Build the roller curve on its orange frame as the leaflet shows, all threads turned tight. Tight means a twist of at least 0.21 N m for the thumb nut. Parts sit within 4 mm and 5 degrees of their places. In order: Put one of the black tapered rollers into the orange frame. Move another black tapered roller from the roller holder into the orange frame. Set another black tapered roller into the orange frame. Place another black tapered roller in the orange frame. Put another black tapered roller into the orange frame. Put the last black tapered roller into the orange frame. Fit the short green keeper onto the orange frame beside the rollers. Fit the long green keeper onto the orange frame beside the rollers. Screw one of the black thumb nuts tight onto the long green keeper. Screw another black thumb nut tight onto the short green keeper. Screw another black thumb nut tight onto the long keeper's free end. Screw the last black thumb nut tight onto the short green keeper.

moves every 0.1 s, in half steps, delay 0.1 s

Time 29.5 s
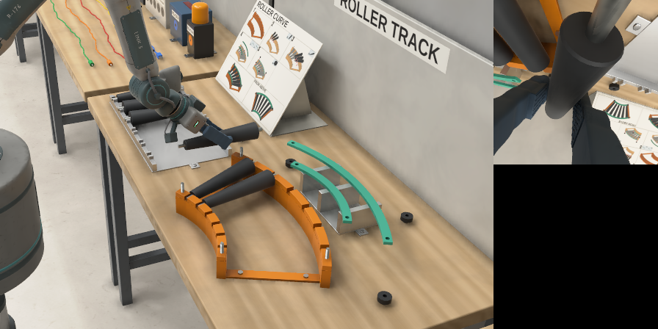C532 R493720635563568538450498587035e422588600

R551492385502500499500
R550492384
R547492383499498498500
R539498388498498497500
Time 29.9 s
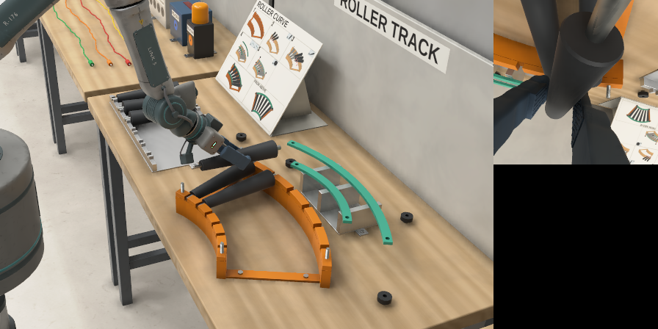C532 R504720611563567539450498586035e428588582

R533504399498498497500
R524522426498498497500
R512538452
R505544478
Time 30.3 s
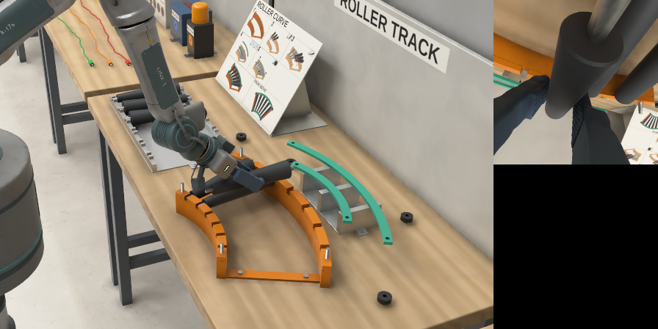C532 R511723592563566540448499585035e432592568

R499538494
R497522499
hold
hold
